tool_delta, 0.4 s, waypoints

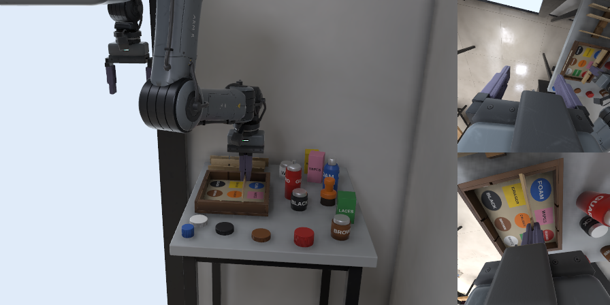R 45 486 1115, 0 100 0, 99 0 -12, 3. L -259 267 1186, 0 100 0, 99 0 -11, 94. Base. Camera 555, 0 35 94, 100 0 0

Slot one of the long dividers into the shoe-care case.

R499500501500500499497 L500500500 B500500500
